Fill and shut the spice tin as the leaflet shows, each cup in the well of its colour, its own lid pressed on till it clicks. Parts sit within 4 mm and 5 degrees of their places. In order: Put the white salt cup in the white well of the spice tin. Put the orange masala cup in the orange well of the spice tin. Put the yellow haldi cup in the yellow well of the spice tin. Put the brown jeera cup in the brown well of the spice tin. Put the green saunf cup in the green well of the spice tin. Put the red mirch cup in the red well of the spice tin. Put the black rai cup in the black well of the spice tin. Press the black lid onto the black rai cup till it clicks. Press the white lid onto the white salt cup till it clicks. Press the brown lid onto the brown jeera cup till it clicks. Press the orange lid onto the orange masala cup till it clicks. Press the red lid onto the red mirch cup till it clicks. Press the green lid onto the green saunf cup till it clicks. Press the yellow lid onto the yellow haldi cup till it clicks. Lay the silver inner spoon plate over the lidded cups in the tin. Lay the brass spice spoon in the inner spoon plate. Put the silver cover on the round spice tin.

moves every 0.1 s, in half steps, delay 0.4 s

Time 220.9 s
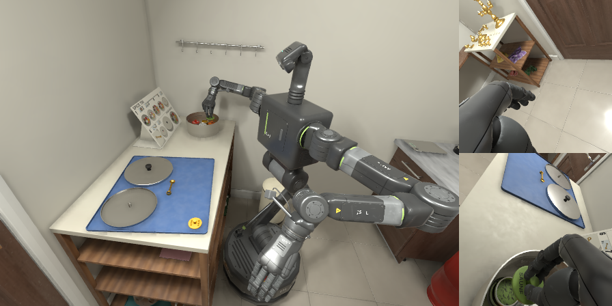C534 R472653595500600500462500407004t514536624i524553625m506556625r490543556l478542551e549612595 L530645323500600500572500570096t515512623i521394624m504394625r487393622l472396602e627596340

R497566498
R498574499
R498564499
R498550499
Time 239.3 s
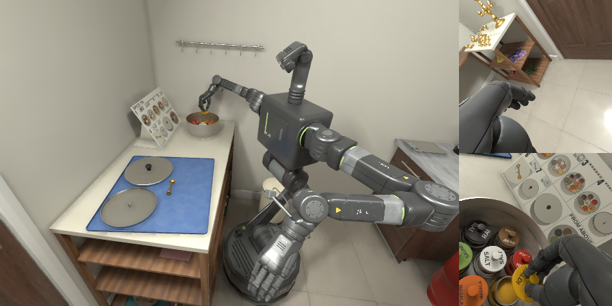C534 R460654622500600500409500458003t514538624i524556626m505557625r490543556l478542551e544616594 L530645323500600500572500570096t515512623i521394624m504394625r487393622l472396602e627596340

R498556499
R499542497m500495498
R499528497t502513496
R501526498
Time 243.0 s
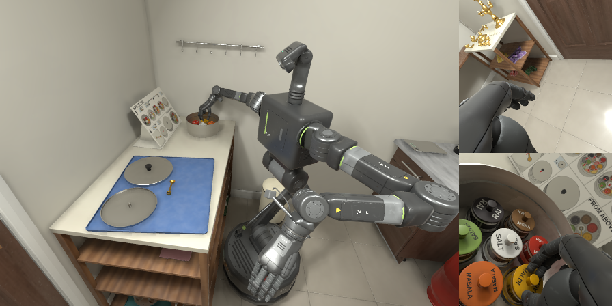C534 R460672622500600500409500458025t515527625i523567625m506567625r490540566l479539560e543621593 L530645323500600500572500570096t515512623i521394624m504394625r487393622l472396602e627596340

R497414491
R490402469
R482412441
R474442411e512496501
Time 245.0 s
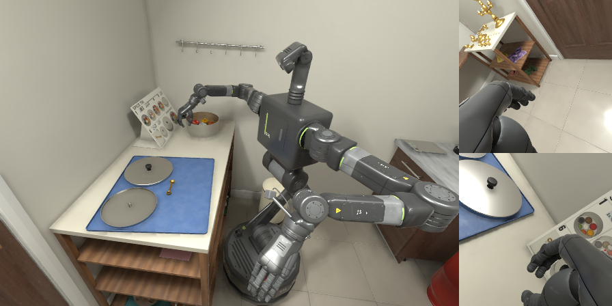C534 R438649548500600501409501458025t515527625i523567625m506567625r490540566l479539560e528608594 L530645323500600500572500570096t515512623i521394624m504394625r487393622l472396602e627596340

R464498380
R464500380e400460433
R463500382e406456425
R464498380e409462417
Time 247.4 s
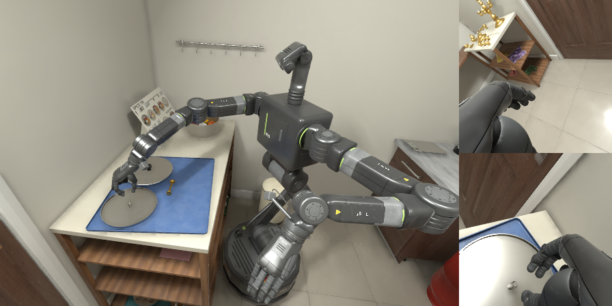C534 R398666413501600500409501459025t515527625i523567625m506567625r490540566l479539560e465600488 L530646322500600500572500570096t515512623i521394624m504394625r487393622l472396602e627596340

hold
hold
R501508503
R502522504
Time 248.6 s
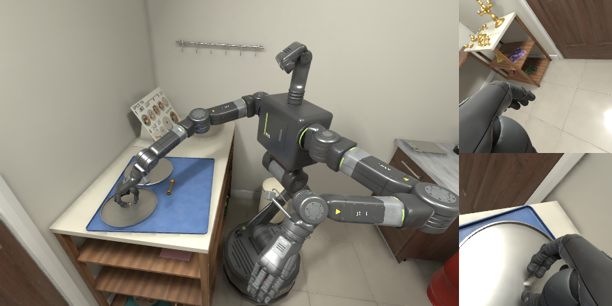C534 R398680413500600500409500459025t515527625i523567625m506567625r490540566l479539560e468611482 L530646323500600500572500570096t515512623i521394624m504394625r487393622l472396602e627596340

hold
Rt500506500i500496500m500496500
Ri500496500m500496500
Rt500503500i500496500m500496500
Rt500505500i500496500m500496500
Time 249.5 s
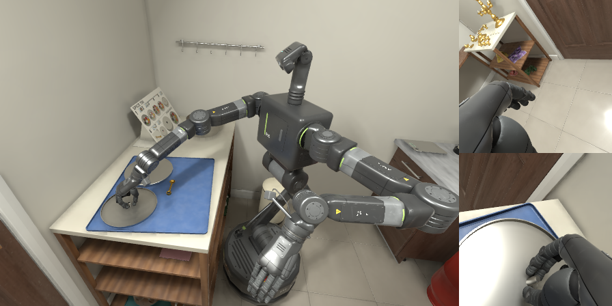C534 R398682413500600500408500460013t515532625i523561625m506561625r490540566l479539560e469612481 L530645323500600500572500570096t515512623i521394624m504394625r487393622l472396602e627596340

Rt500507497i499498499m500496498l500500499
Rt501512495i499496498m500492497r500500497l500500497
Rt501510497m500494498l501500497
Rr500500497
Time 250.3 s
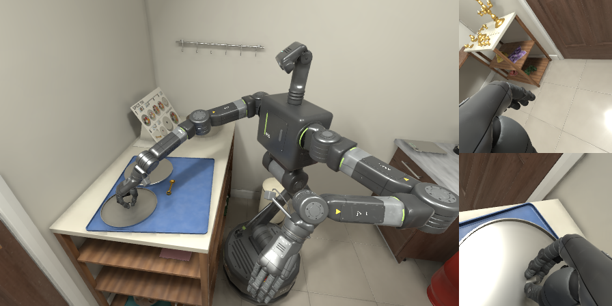C534 R398682413500600500408500460003t515538624i524556625m506557625r490540563l479539558e469612481 L530646323500600500572500570096t515512623i521394624m504394625r487393622l472396602e627596340

Ri499496499l500500498
Rr500501498l500501498
Rr500501498l500501498
R502492501
R502480501
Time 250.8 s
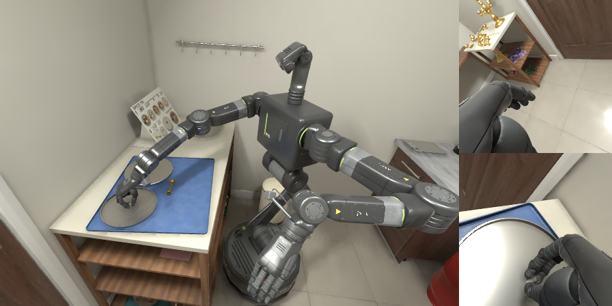C534 R398682413500600500408500460003t515538624i524556625m506557625r490540559l479540554e469612481 L530646323500600500572500570096t515512623i521394624m504394625r487393622l472396602e627596340

R501454503r499501499l500501499e489464512
R499422504
R502396511500498500500
R508384523t500511496i499495498m499494497r500501500
R515388542500496500500t501512496i499494498m499493497e478424575
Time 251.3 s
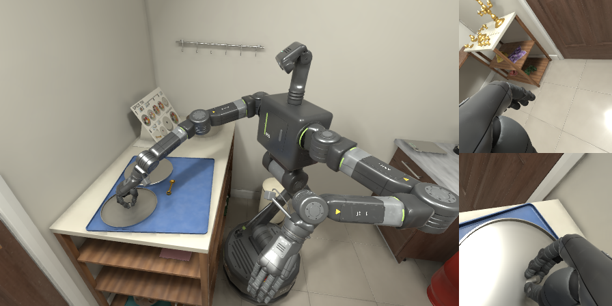C534 R398681413500600500408500460003t516538624i524556625m506557625r490541557l478541551e468612482 L530646322500600500572500570096t515512623i521394624m504394625r487393622l472396602e627596340

R520400562500496500500t501513496r500501500e481424591
R526422586500494500500m500493497
R530444601498492499500
R535468612499490497500
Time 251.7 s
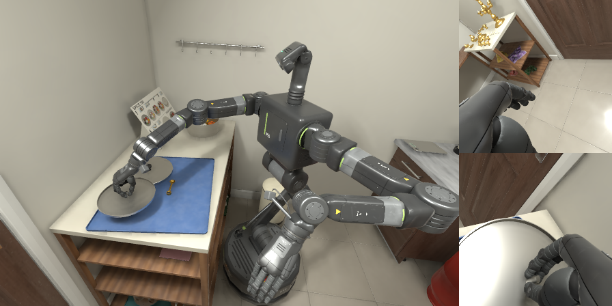C534 R398667414500600500409500459003t516538624i524556625m506557625r490542556l478542551e464600489 L530646322500600500572500570096t515512623i521394624m504394625r487393622l472396602e627596340

R536484617501490498500
R537492618501490498500e518486625
R536498620501492498500
R537498618501492498500
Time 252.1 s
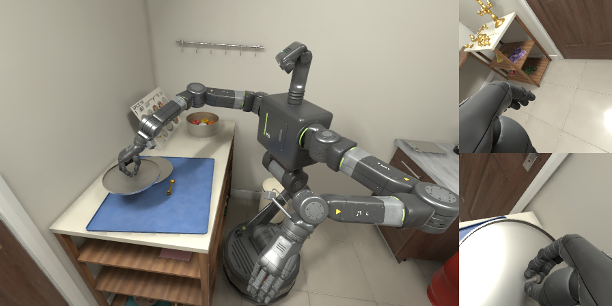C534 R403648429499600500410499456002t516539624i524556625m506557625r490543556l478542551e461587510 L530645323500600500572500570096t515512623i521394624m504394625r487393622l472396602e627596340

R537500618500490500500
R536498617498490499500i498493497
R536498620499490497500
R536498617501490498500
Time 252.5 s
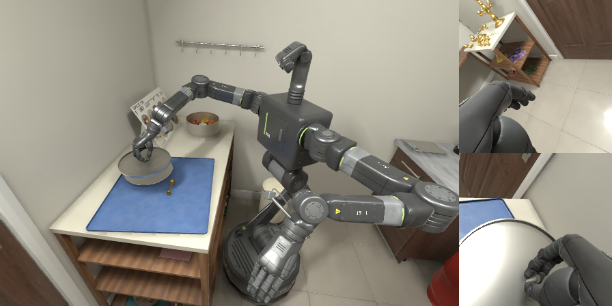C534 R409646449499600500413500451002t516539624i524556625m506557625r490543556l478542551e464585535 L530645323500600500572500570096t515512623i521394624m504394625r487393622l472396602e627595340

R536498617500490500500
R534498616500492500500
R536498617501492498500
R537500615501492498500
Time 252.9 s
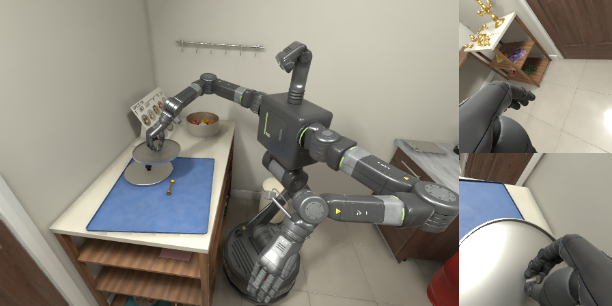C534 R417646475500600500416500445002t516539624i524555625m506557625r490543556l478542551e474587558 L530645323500600500572500570096t515512623i521394624m504394625r487393622l472396602e627595340

R537500615501490498500
R535498614500490500500
R532498615500490500500t500512496e592534547
R534498613501492498500e589538537
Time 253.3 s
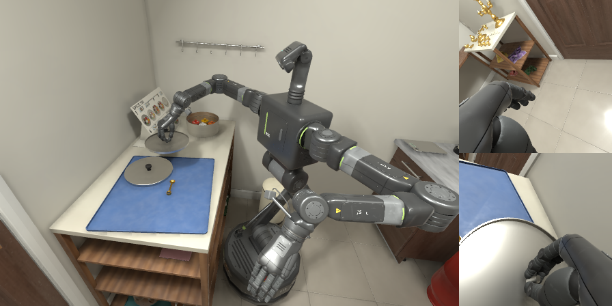C534 R423646495499600500419499441002t516539624i524555625m506557625r490543556l478542551e489592576 L530645323500600500572500570096t515512623i521394624m504394625r487393622l472396602e627595340

R534500613501492498500e583538531
R535498612501490498500e579538523
R535500614501490498500e575532518
R534498616501490498500e567530512
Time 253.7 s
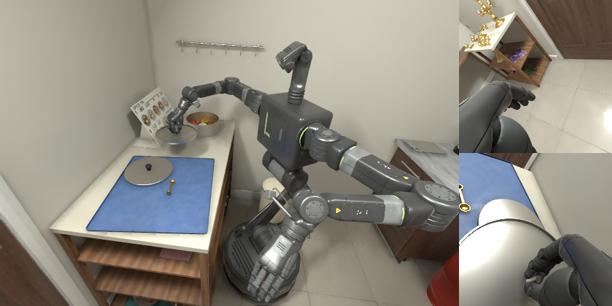C534 R430646518499600500424499436002t516539624i524555625m506557625r490543556l478542551e508598588 L530645323500600500572500570096t515512623i521394624m504394625r487393622l472396602e627596340

R534498616501492498500e560528508
R532498612500492500500
R532498612500492500500
R533500610501490498500
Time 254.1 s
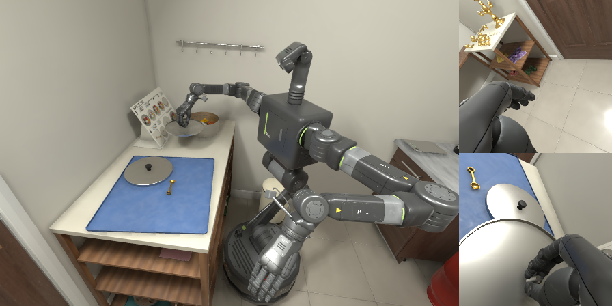C534 R439646543500600500428500430002t515539624i524555625m506557625r490543556l478542551e524606593 L530645323500600500572500570096t515512623i521394624m504394625r487393622l472396602e627596340

R534498613501490498500
R534498613503490499500
R534500613503492499500e506508499
R533504608501492498500
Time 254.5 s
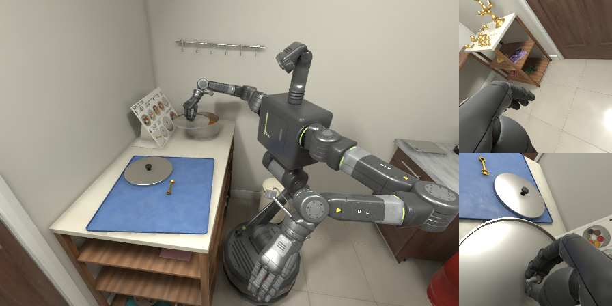C534 R445646564499600499432499427002t515539624i524555625m506557625r490543556l478542551e535611595 L530645323500600500572500570096t515512623i521394624m504394625r487393622l472396602e627596340

R529512598501492498500
R521520575
R512524542503496499500
R503520517
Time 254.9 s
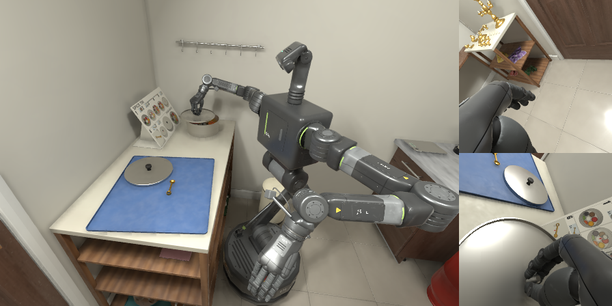C534 R452646587499600500437499423002t515539624i524555625m506557625r490543556l478542551e538612595 L530645323500600500572500570096t515512623i521394624m504394625r487393622l472396602e627596340

hold
hold
hold
R499496497
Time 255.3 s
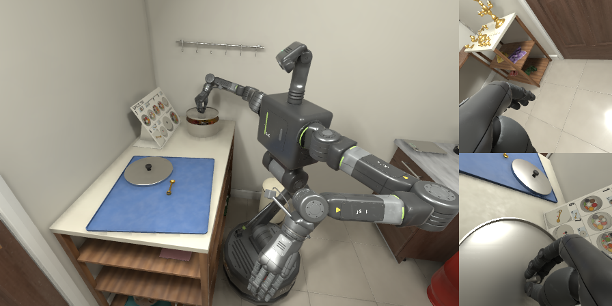C534 R458650605500600500440500420002t515539624i524555625m506557625r490543556l478542551e537612595 L530645323500600500572500570096t515512623i521394624m504394625r487393622l472396602e627596340

R499498497
R499506497502500497500
R499514494506500495500
R497518493509500494500
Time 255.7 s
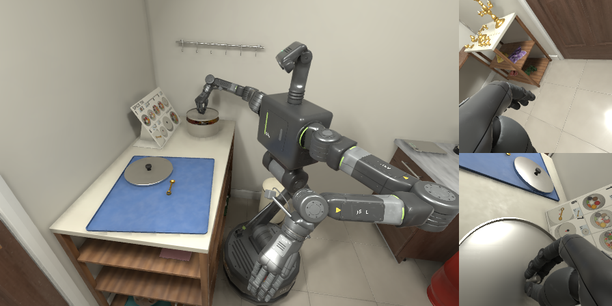C534 R458652606500600500441500419002t515539624i524555625m506557625r490543556l478542551e537612594 L530645323500600500572500570096t515512623i521394624m504394625r487393622l472396602e627596340

R499518494508500496500
R501518496505500496500
R498518496
R496514495
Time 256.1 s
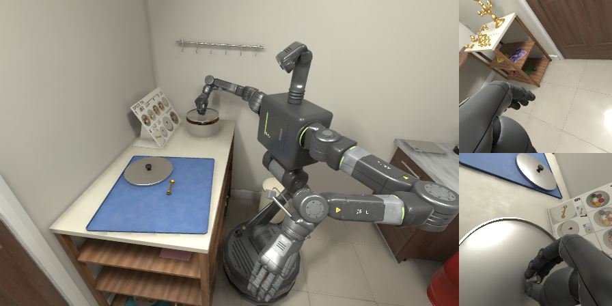C534 R458654606502600503441503419002t515539624i524555625m506557625r490543556l478542551e537612595 L530645323500600500572500570096t515512623i521394624m504394625r487393622l472396602e627596340

R494508491
R494504491499500502500
R494504491
R496508495496500502500
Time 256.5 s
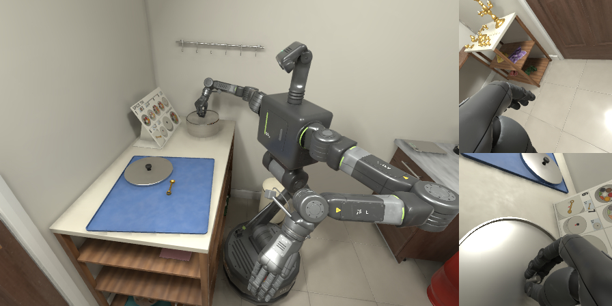C534 R458658605504600506441507420002t515539624i524555625m506557625r490543556l478542551e537612595 L530645323500600500572500570096t515512623i521394624m504394625r487393622l472396602e627596340

R498510496495500504500
R500514500494500505500t500513495i499495499
R502514501493500507500
R502516501
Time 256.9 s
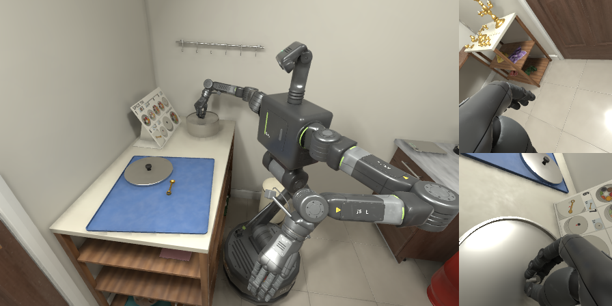C534 R457660604504600505441506420002t515538625i524555625m506556625r490543556l478542551e537612594 L530645323500600500572500570096t515512623i521394624m504394625r487393622l472396602e627596340

R502516501496500502500
R500514500
R499510497501500498500
R498504496
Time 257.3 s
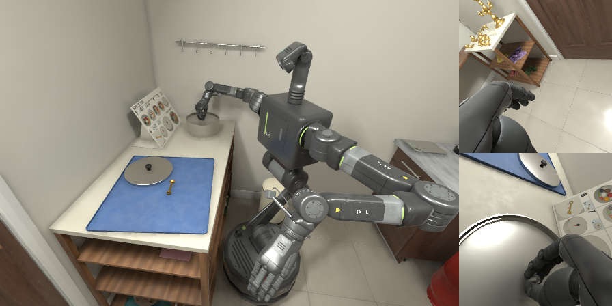C534 R457663605500600500441500419002t515539624i524555625m506556625r490543556l478542551e537614594 L530645323500600500572500570096t515512623i521394624m504394625r487393622l472396602e627596340

hold
hold
R498502499t500506498i499497499m500496498
Rt500501500i500499500m500499500
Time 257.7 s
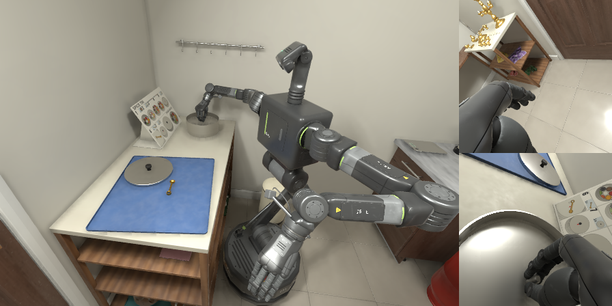C534 R457666605500600500441500419002t515539624i524555625m506557625r490543556l478542551e537615594 L530645323500600500572500570096t515512623i521394624m504394625r487393622l472396602e627596340

Rt500499500i500501500m500501500
R500502500t500498500i500502500m500502500
Rt500498500i500503500m500503500
Rt500497500i500503500m500503500
Rt500490500i500511500m500509500r500499504l500499503
Rt500488500i500512500
Rt500488500i500512500m500504500r500497504l501498506
Rt500491500m501501500r500499505
Ri499504500r500499505l500500503
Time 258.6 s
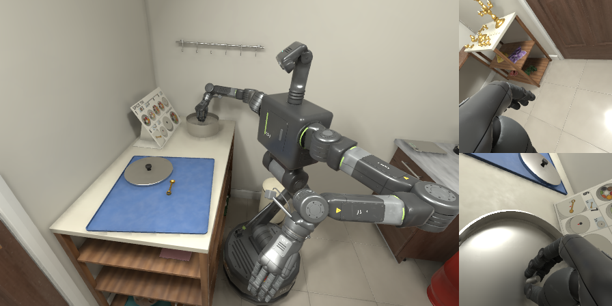C534 R457666605500600500441500419007t515537624i524557625m506560625r490543556l478542551e537615594 L530645323500600500572500570096t515512623i521394624m504394625r487393622l472396602e627596340

Rt500505500i499499500m500499500r500500504l500500503
Rt501513499i499495500m500496499r500501500l501500500
Rt501519497i500492499m500494498r500500497l501501498
Rr500500497l501501497
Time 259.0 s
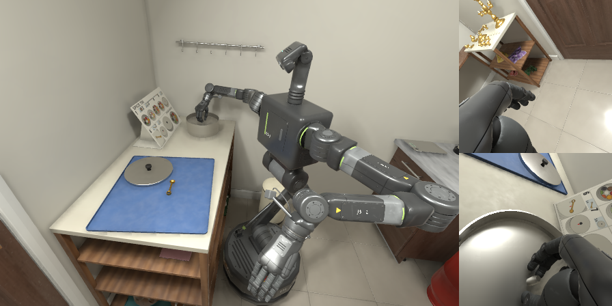C534 R457666605500600500441500419029t515524624i524570625m506566625r490540561l478539556e537615594 L530645323500600500572500570096t515512623i521394624m504394625r487393622l472396602e627596340

R498498499t499493501i501500500m500504501r500500502l500500502
R498488499t499487502i501503501r500500502l500500502
R498472496t499491502i501501501m500501501r500500503l500499503
R498444492t500501500i500501500m500499500
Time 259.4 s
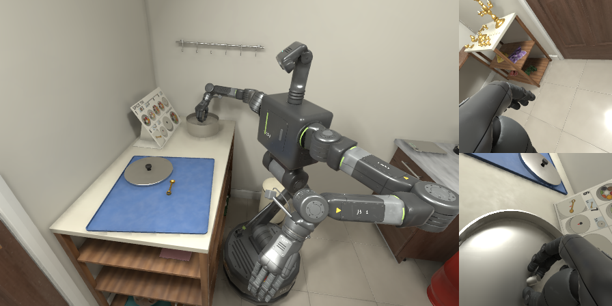C534 R458666605500600500441500419015t516534623i523567625m506563624r490541563l479540557e537615594 L530645323500600500572500570096t515512623i521394624m504394625r487393622l472396602e627596340

R497424483500502500500t501509498i499497499m500496499r500500499l500499500
R491424453500508500500t500501500i499500500m500501500r500500501l500500501e516496501
R487440420500512500500t500503500i500498500m500499500r500500499l500500499
R484466397500516500500t500507498i500496499m500497499r500500497l501501498
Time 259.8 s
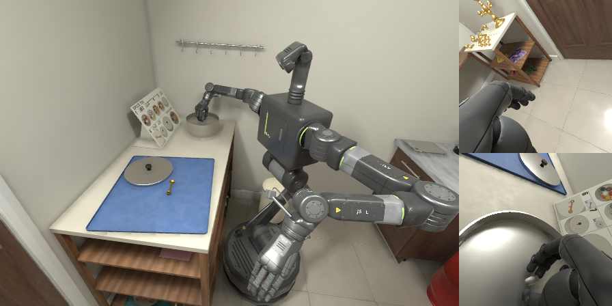C534 R457664605500600500441500420023t515528624i524566625m506565625r490540565l479540558e537615594 L530645323500600500572500570096t515512623i521394624m504394625r487393622l472396602e627596340

R484486387500518500500t501511497i499494499m500494498r500500497
R483498384500520500500t500496501i500502501m500501501r500500502l500500501
R482498383498520499500t500498501i500501501m500501501r500500502e507500500
R482498383497520501500t499491503i501502501m500504502r500500502e496502499
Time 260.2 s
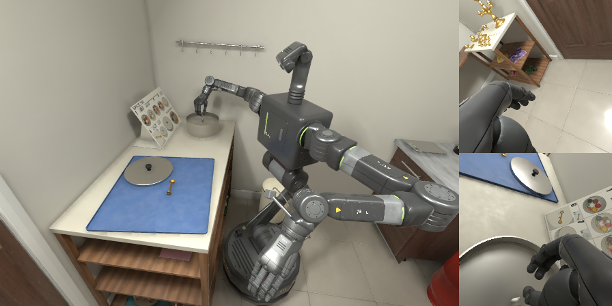C534 R456651597500600500437500422017t515532624i523565625m506564625r490540565l478539559e540613594 L530645323500600500572500570096t515512623i521394624m504394625r487393622l472396602e627596340

R480498381499518502500r500500501
R480498384499518502500
R483500384498518499500
R482500383498520499500e453480501
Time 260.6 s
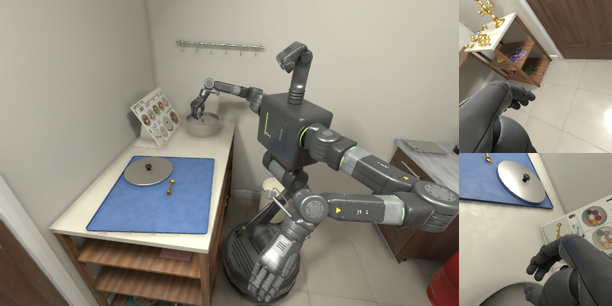C534 R453649575500600501428501431012t515535623i523563625m506562625r490540565l478539559e544613595 L530645323500600500572500570096t515512623i521394624m504394625r487393622l472396602e627596340

R482500383500520500500e441482498
R482498383499520502500e425476492
R482498383499520502500e414468487
R482502383498520499500
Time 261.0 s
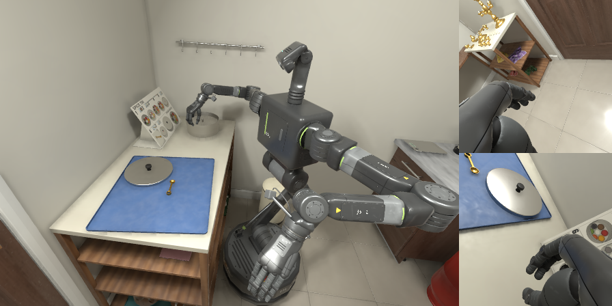C534 R450649554500600500420500439018t515531625i524563625m506564625r490540566l478539559e539610595 L530645323500600500572500570096t515512623i521394624m504394625r487393622l472396602e627596340

R482496383498520499500
R482500383498520499500
R482500383500520500500
R482500385500520500500
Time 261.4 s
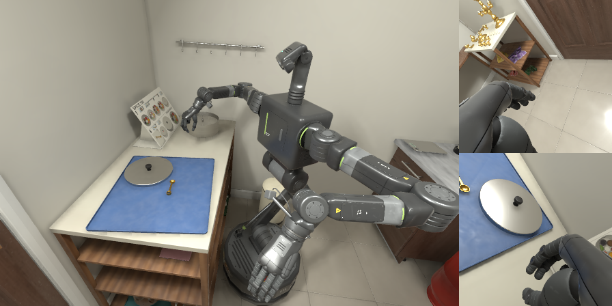C534 R446649529500600501412500452018t515530625i524563625m506564625r490540566l478539559e524605594 L530646323500600500572500570096t515512623i521394624m504394625r487393622l472396602e627596340

R482500385500520500500e385456413
R482498385499520502500e391458398
R482498385499520502500e401464390
R483502384500520500500e409474379
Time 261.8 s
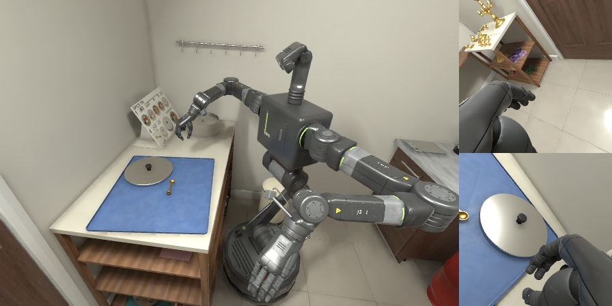C534 R443649508500600500407500462018t515530625i524563625m506564625r490540566l478539559e501597585 L530645323500600500572500570096t515512623i521394624m504394625r487393622l472396602e627596340

R482508385500518500500e422478373
R482516385500518500500
R483528391500518500500
R486546398497518501500
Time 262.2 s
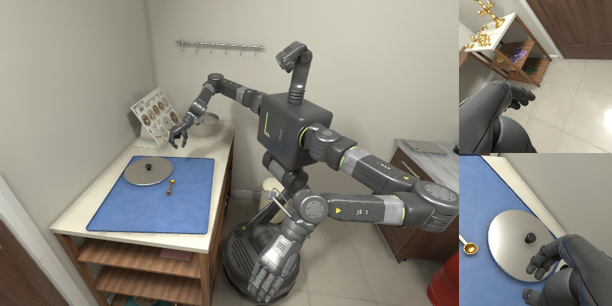C534 R440649483500600500403500477018t515530625i524563625m506564625r490540566l478539559e479589566 L530645323500600500572500570096t515512623i521394624m504394625r487393622l472396602e627595340

R488562412497516501500
R491574435499510502500e481538411
R494578459500506500500e489538439
R495564482e495532465
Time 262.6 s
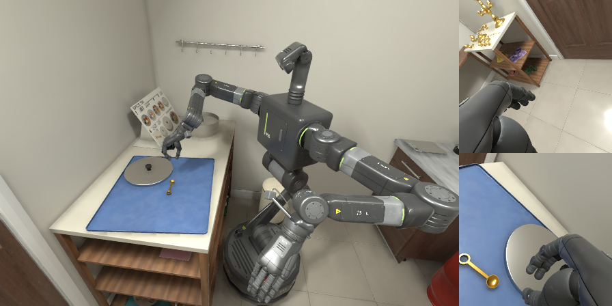C534 R436652460500600501401500489018t515530625i524563625m506564625r490540566l478539559e465586540 L530645323500600500572500570096t515512623i521394624m504394625r487393622l472396602e627596340

R498544496499502502500
R500516500
hold
R501498503500500500500
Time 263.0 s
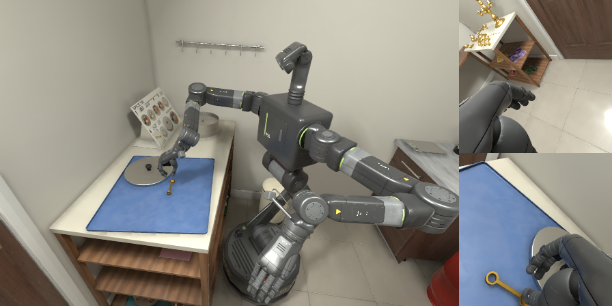C534 R434666445500600500400500498018t515530625i524563625m506564625r490540566l478539559e461593522 L530646322500600500572500570096t515512623i521394624m504394625r487393622l472396602e627596340

hold
hold
hold
hold
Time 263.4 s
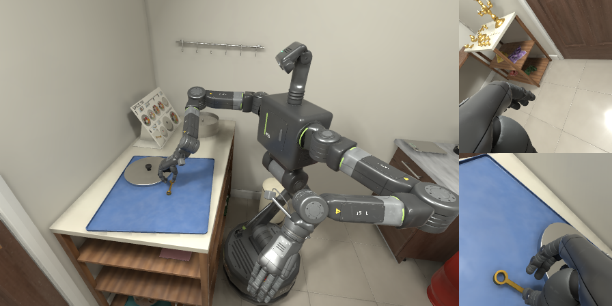C534 R434672444500600500400500498018t515530625i524563625m506564625r490540566l478539559e461597520 L530645323500600500572500570096t515512623i521394624m504394625r487393622l472396602e627596340

R501498506
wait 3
R501508503
R498520503
R498540503
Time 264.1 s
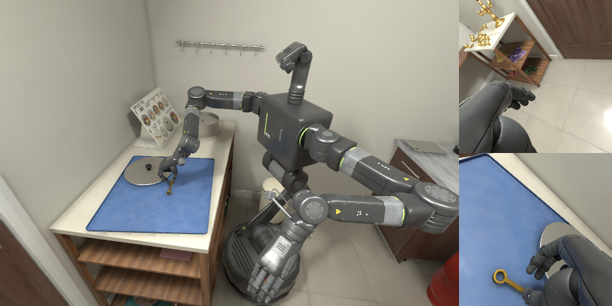C534 R434672445500600500400500499018t515530625i524563625m506564625r490540566l478539559e461597520 L530645323500600500572500570096t515512623i521394624m504394625r487393622l472396602e627596340

R501550503
R501548503
R501532503
R499516502
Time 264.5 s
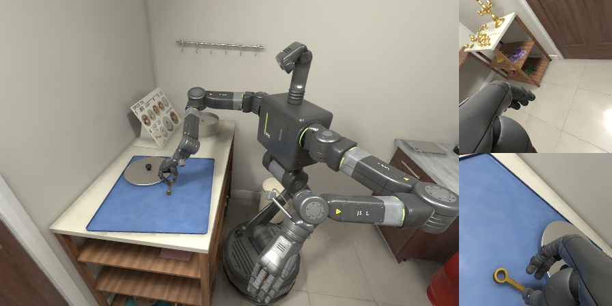C534 R434675445500600500400500498018t515530625i524563625m506564625r490540566l478539559e461598520 L530645323500600500572500570096t515512623i521394624m504394625r487393622l472396602e627596340

hold
Rt501507500i500495500m500495500
Rt501506500
Rt501507500i500494500m500494500
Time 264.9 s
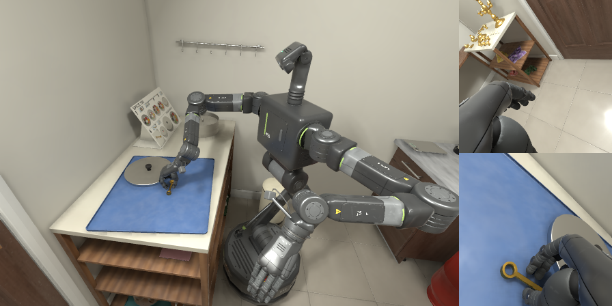C534 R434683445500600500400500498018t514530625i524563625m506564625r490540566l478539559e461603519 L530645323500600500572500570096t515512623i521394624m504394625r487393622l472396602e627596340

Rt501508499i500494500m500494500
Rt501508499i500494500m500494500
Rt501506499i500494499m500494499
Rt501506498i499498499m500498499
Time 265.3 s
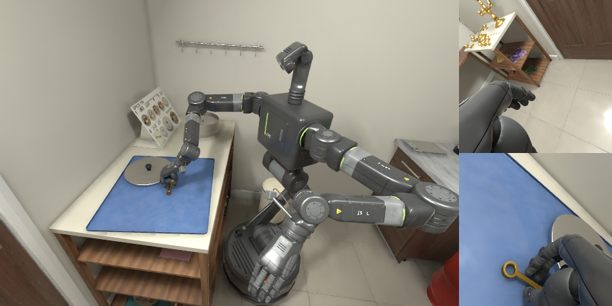C534 R434683445500600500400500498012t514532625i524560626m506560626r490540566l478539559e461603519 L530645323500600500572500570096t515512623i521394624m504394625r487393622l472396602e627596340

Rt502511496i498497498m499497497r500500498l501500498
R499506504t502514495i498496498m499496497r500500497
Rr500500497l501501497
Ri499495498r500500497
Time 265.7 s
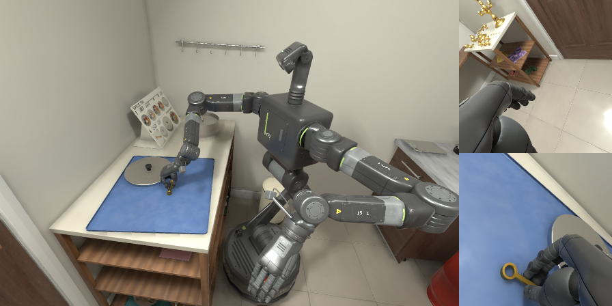C534 R434682445500600500400500498005t514535626i525555626m507555626r490540566l478539559e461603519 L530645323500600500572500570096t515512623i521394624m504394625r487393622l472396602e627596340

R498502503r500500497l500500498
R498492503r500500497l500500498e499490497
R498474503e499480502
R499442502t501512497r500501497l500501498e499464512
R501414503e500454517
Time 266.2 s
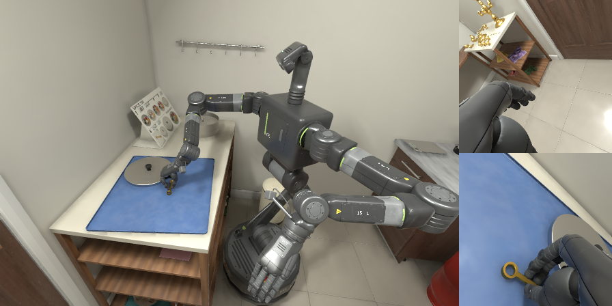C534 R434683445500600500400500498004t514536625i523555625m506555625r490540562l479540556e461603519 L530645323500600500572500570096t515512623i521394624m504394625r487393622l472396602e627596340

R501390506e502442521
R504384512500502500500r500501498l500501498e505438528
R505384528e511438537
R508394545500504500500
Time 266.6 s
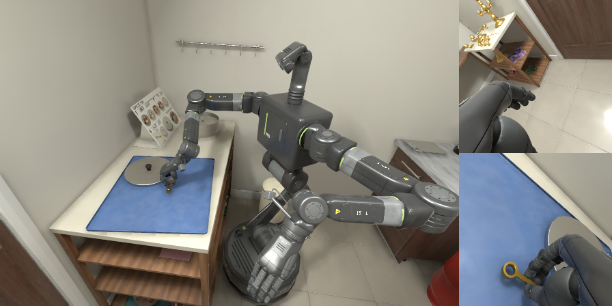C534 R434678445500600500400500498004t514537625i524555625m506555625r490540559l479540554e461600519 L530646323500600500572500570096t515512623i521394624m504394625r487393622l472396602e627596340

R512410571500508500500i499494498r499501499
R515430591501510498500
R517452609501512498500
R520474616501512498500e540492601
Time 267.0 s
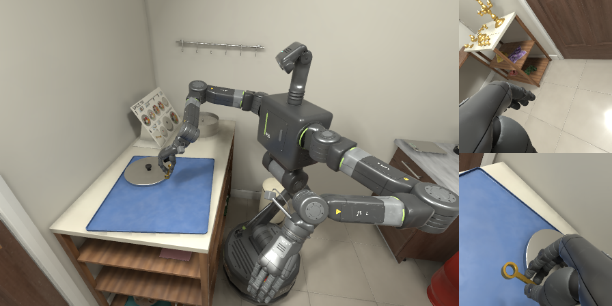C534 R434656447500600500400500499003t514537625i524555625m506556625r490542557l478542552e462588525 L530646322500600500572500570096t515512623i521394624m504394625r487393622l472396602e627596340

R519488620500514500500
R520496619500514500500
R519500620500514500500
R519502620501512498500
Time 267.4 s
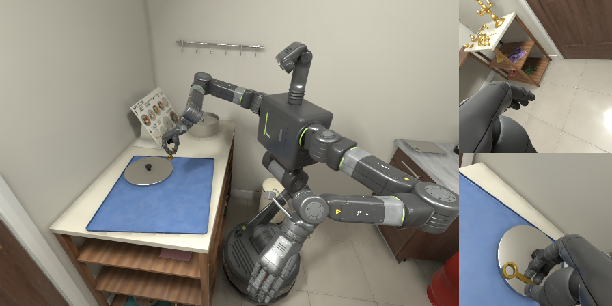C534 R437642463500600500400500505003t514537625i524555625m506556625r490542556l478542551e466582541 L530645323500600500572500570096t515512623i521394624m504394625r487393622l472396602e627596340

R519500620501512498500
R520498619501512498500
R520498619500514500500
R519500620500514500500
